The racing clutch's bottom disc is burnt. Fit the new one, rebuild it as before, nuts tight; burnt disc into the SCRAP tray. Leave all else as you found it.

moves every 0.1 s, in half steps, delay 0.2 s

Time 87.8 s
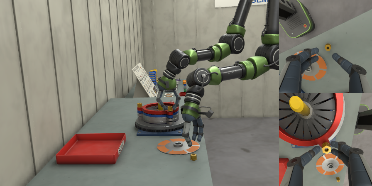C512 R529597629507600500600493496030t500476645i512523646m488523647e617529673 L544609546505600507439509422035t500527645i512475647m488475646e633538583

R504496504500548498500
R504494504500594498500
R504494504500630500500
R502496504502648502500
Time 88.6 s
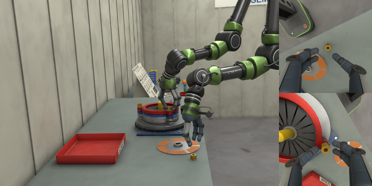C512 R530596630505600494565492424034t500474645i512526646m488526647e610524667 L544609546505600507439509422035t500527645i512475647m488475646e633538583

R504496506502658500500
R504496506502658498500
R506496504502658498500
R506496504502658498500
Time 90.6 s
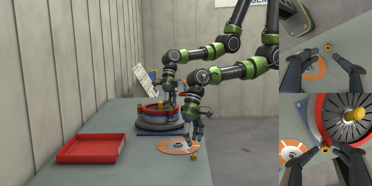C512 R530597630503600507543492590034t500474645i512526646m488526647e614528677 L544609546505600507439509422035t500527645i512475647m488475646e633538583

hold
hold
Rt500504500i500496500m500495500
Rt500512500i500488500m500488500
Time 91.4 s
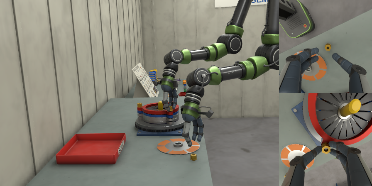C512 R530597629503600506553493584017t500483646i512517647m488517647e615529677 L544609546505600507439509422035t500527645i512475647m488475646e633538583

R502500502500494500500t500530481i500478488m500476487
R502498502500454500500t500528483i500480490m500478489
R504496504500408500500t500530482i500478489m500477488
R506496504500370500500m500476488
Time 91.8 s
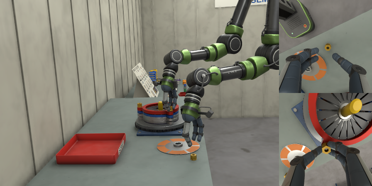C512 R530597629504600506551493586010t500486644i512513645m488513646e615529677 L544609546505600507439509422035t500527645i512475647m488475646e633538583

R506496504500352500500t500530482i500478489
R504496504498346500500
R504496506498344498500
R504496506498344498500
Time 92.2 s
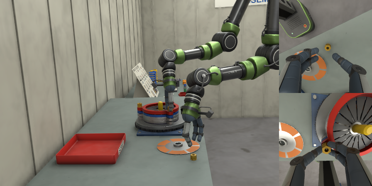C512 R530597629499600509487491599010t500486644i512513645m488513646e609526676 L544609546505600507439509422035t500527645i512475647m488475646e633538583

R502496506498342498500
R502496506498342496500
R500496506500344496500
R500496506500344498500
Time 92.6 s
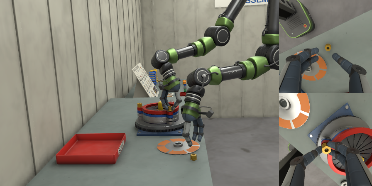C512 R531597629493600504417491555010t500486644i512513645m488513646e598518671 L544609546505600507439509422035t500527645i512475647m488475646e633538583

R500496506500344498500
R500496506502344498500
R498496506502342498500
R498496504502342500500
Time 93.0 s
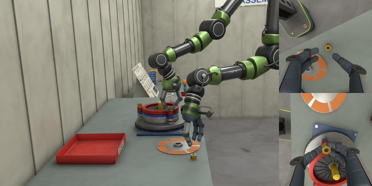C512 R531597630492600497404492473010t500486644i512513645m488513646e590509664 L544609546505600507439509422035t500527645i512475647m488475646e633538583

R498496504502342500500
R498496502502344500500
R498496502502344502500
R498496500502342502500
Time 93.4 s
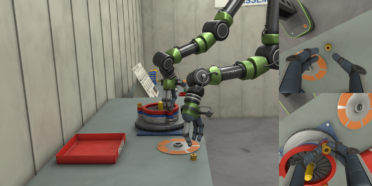C512 R530597630497600492457491410010t500486644i512513645m488513646e594510660 L544609546505600507439509422035t500527645i512475647m488475646e633538583

R498496500502342502500
R500496500502342502500
R500496500502350504500
R502496500502390504500
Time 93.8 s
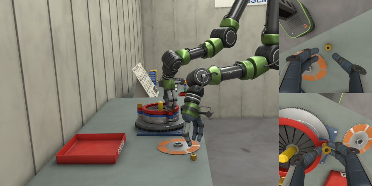C512 R530597630504600492540491409010t500486644i512513645m488513646e604520664 L544609546505600507439509422035t500527645i512475647m488475646e633538583

R502496500502436504500
hold
hold
hold
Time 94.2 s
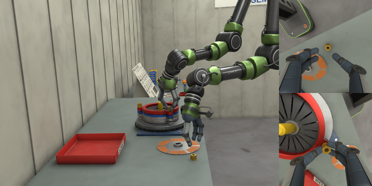C512 R530597630506600496583492445010t500486644i512513645m488513646e612526669 L544609546505600507439509422035t500527645i512475647m488475646e633538583

hold
Rt500523488i500483492m500481491
Rt500508497i500494498m500493498
Rt500499500i500501500m500501500
Rt500498500i500502500m500502500
Rt500498500i500503500m500503500
Rt500497500i500504500m500504500
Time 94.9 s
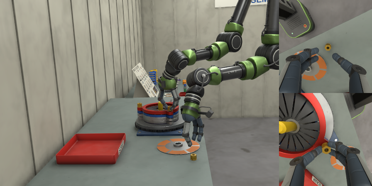C512 R530597630506600496584493447014t500484644i512515646m488515646e613526669 L544609546505600507439509422035t500527645i512475647m488475646e633538583

Rt500491500i500509500m500510500
Rt500491501i500510501m500511500
Rt500494501i500506501m500507500
Rm500502501
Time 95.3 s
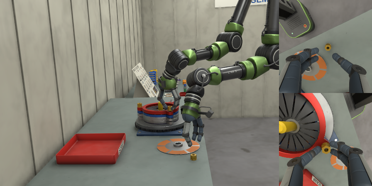C512 R530596630506600496584493447026t500478645i512521646m488521646e613526669 L544609546505600507439509422035t500527645i512475647m488475646e633538583

R502498502500508500500m500499500
R504496504500546500500m500499500
R504494504500592500500
R504494504500626500500
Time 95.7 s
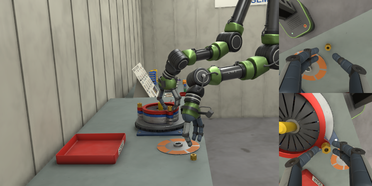C512 R530596630506600496583493444034t500474645i512525646m488525647e613526669 L544609546505600507439509422035t500527645i512475647m488475646e633538583

R502494502500642502500
R504496504502648500500
R504496504502650500500
R504496506502652500500
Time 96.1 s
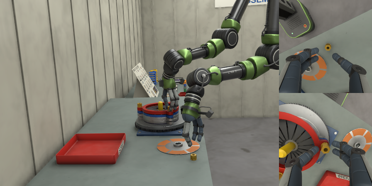C512 R530596629502600492531492405034t500474645i512525647m488525647e606521664 L544609546505600507439509422035t500527645i512475647m488475646e633538583

R504496506502652500500
R504496504502652498500
R506496504502652498500
R506496504502652498500
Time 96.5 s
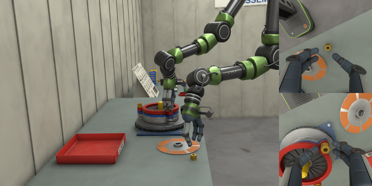C512 R530596629495600493451491413034t500474645i512525647m488525647e596512660 L544609546505600507439509422035t500527645i512475647m488475646e633538583

R506496502500652498500
R504496502500652498500
R504496502498652498500
R504496500498652498500
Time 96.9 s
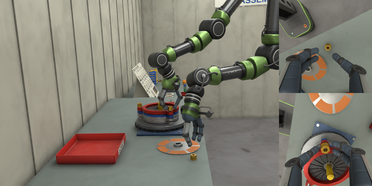C512 R530596629492600499403492479034t500474645i512525647m488525647e590508662 L544609546505600507439509422035t500527645i512475647m488475646e633538583

R504498500498652498500
R504498500498652498500
R504498500498652498500
R504500500498652498500
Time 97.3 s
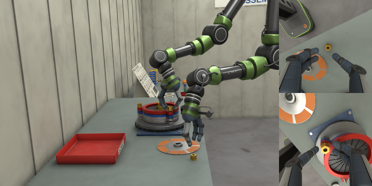C512 R530596629493600504413492549034t500474645i512525647m488525647e595515669 L544609546505600507439509422035t500527645i512475647m488475646e633538583

R504502500498644500500
R504500500496604500500
R504500500496560500500
hold
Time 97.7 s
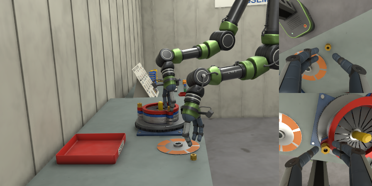C512 R530596629499600508487492599034t500474645i512525647m488525647e606524675 L544609546505600507439509422035t500527645i512475647m488475646e633538583

hold
hold
R502498502
Rt500504500i500496500m500496500
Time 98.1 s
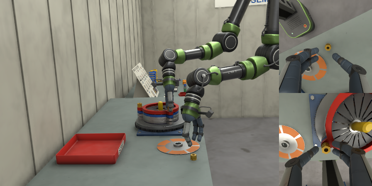C512 R530596629501600507504493600034t500474645i512525647m488525647e609526676 L544609546505600507439509422035t500527645i512475647m488475646e633538583

Rt500512500i500488500m500488500
Rt500512500i500488500m500488500
Rt500508500i500492500m500492500
Rt500508497i500494498m500494498
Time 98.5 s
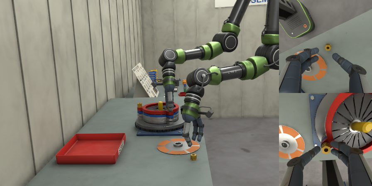C512 R530596629500600507504493600021t500481646i512519647m488519647e610526676 L544609546505600507439509422035t500527645i512475647m488475646e633538583

Rt500520489i500485493m500485493
R502498502500492500500t500531481i500476488m500476488
R502498504502452500500t500530481i500476488m500476488
R504496504502408502500t500531481i500475488m500475488
R504496506500372502500
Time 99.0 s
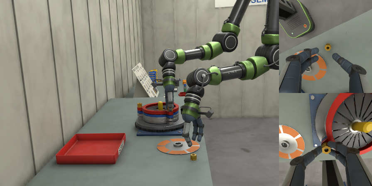C512 R530597629500600507503493600011t500486644i512514646m488514646e609526676 L544609546505600507439509422035t500527645i512475647m488475646e633538583

R504496506498356500500
R502496506498348498500
R502494506500346498500
R502494506500346498500
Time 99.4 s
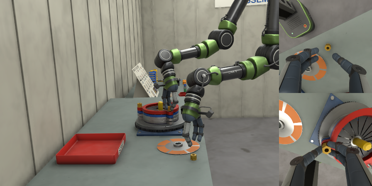C512 R531597629495600507449492585010t500486644i512513645m488513646e602521673 L544609546505600507439509422035t500527645i512475647m488475646e633538583

R500494506500346496500
R500494506500346496500
R500494506502346498500
R498496506502346498500
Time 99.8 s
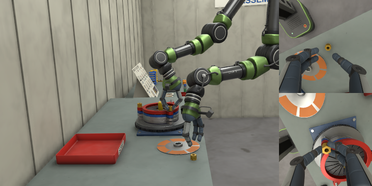C512 R531597629492600501402491519010t500486644i512513645m488513645e593512667 L544609546505600507439509422035t500527645i512475647m488475646e633538583

R498496504502344498500
R498496504502344498500
R498494504502344500500
R498494502502346500500
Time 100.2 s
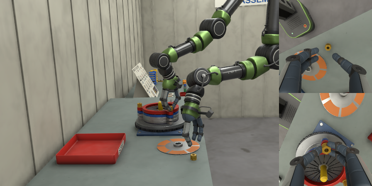C512 R531597630494600495421492439010t500486644i512513645m488513645e591508661 L544609546505600507439509422035t500527645i512475647m488475646e633538583

R498492502502346502500
R498490500502344502500
R498488500502344502500
R500486500502344504500
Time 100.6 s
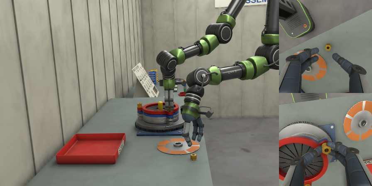C512 R530597630500600491492491401010t500486644i512513646m488513646e599515661 L544609546505600507439509422035t500527645i512475647m488475646e633538583

R500486500502352504500
R502482500502392504500
R502478500502436504500
R502472500500472504500
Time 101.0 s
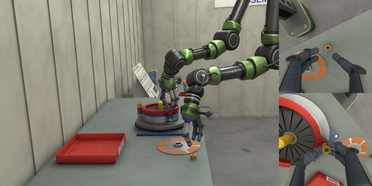C512 R530596630506600494569491428010t500486644i512513646m488513646e610524667 L544609546505600507439509422035t500527645i512475647m488475646e633538583

R504476502t500530482i500475487m500475487
R500474504
R500472504
hold
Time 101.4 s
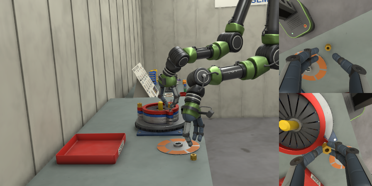C512 R530593629506600497586493450009t500487643i512513646m488513646e614527670 L544609546505600507439509422035t500527645i512475647m488475646e633538583

R502486502
hold
hold
hold
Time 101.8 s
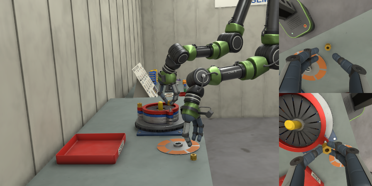C512 R530590630506600497586493450009t500487643i512513646m488514646e614527670 L544609546505600507439509422035t500527645i512475647m488475646e633538583

hold
R506484520
R511470541
R522472577500500498500
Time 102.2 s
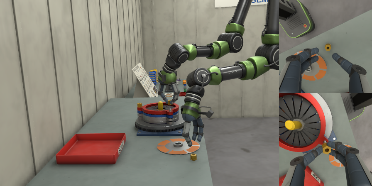C512 R530589630506600497586493450009t500487643i512513646m488514646e614527670 L544609546505600507439509422035t500527645i512475647m488475646e633538583

R531482608t500529483m500474486
R536492632498500498500
R537496642
R537498644498500498500
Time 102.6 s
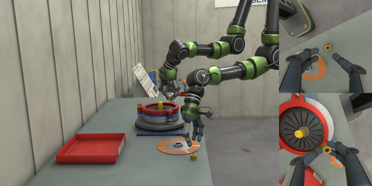C512 R532586639506600496586493450009t500487643i512513646m488514646e619530676 L544609546505600507439509422035t500527645i512475647m488475646e633538583

R539498643
R540498645
R540498645500500498500
R540498645
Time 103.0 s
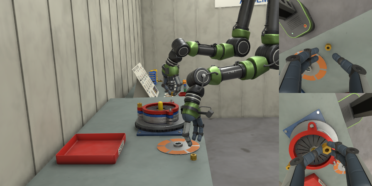C512 R538585662507600495586491450009t500487643i512513646m488513646e630535686 L544609546505600507439509422035t500527645i512475647m488475646e633538583

R540500645
R539502643
R539510639500500498500
R534530624
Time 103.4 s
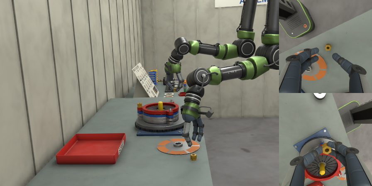C512 R543585685508600495586490450009t500487643i512513646m488513646e639537692 L544609546505600507439509422035t500527645i512475647m488475646e633538583

R530554606
R522580575
R516596547500500498500
R508606523
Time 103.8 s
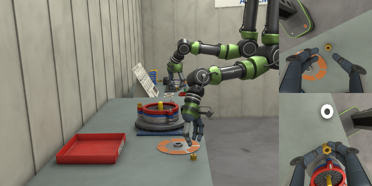C512 R549589706509599494586489450009t500487643i512513646m488513646e645537694 L544609546505600507439509422035t500527645i512475647m488475646e633538583

R505608510
R502608504
R502602500500500500500t500528484i500475486m500473486
R502586500
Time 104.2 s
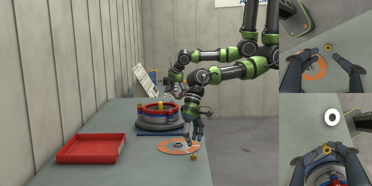C512 R550606712510599494586488450009t500487643i512513646m488513646e645537695 L544609546505600507439509422035t500527645i512475647m488475646e633538583

R502566500500500500500
R504546500
R504534500
R502520500
